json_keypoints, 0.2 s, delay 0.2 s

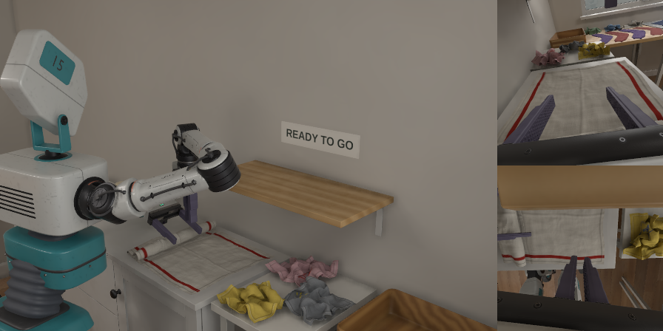R 320 -280 239, 0 0 -100, -39 -92 0, 13. L 452 -149 101, -21 -92 -34, -97 22 -1, 100. Base. Camera -827 -1206 839, 81 51 -29, 53 -85 -1
{"right": {"points": [320.3, -279.7, 359.1, 326.9, -265.0, 239.1, 314.0, -295.6, 239.2]}, "left": {"points": [477.2, -39.1, 141.4, 393.8, -135.7, 99.9, 510.8, -162.6, 101.2]}, "base": [0.0, 0.0, 0.000]}

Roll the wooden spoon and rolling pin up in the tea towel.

{"right": {"points": [320.1, -279.7, 358.9, 326.9, -265.1, 238.9, 313.9, -295.6, 239.0]}, "left": {"points": [482.3, -20.0, 126.8, 398.7, -116.4, 85.4, 515.6, -143.6, 86.7]}}
